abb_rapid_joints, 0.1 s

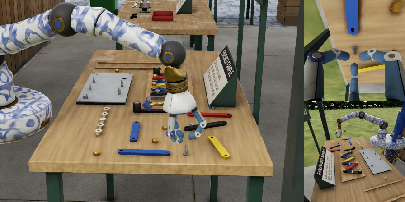R joints 9 61 9 49 -6 63 -75, 722 -52 907, 14 3 -99, 30 95 7, 23, tips 0 -20 133, 17 10 133, -16 10 132. Torso joints 537. Base. Camera 1043 -1329 1491, -29 90 -34, 95 31 0
MoveAbsJ [9.2,61.1,9.3,48.7,-6.4,62.5,-74.8], vmax, fine, tool0;
g_MoveTo 22.7;
Set_thumb [0.0,-19.7,132.6];
Set_index [16.5,9.7,132.6];
Set_middle [-16.5,9.6,132.5];
Set_torso [537.0];
Set_base [0.0,0.0,0.0];

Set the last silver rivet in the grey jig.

MoveAbsJ [8.8,62.3,9.2,47.5,-6.4,62.5,-74.6], vmax, fine, tool0;
g_MoveTo 22.8;
Set_thumb [0.0,-19.9,132.6];
Set_index [16.7,9.9,132.8];
Set_middle [-16.8,9.7,132.6];
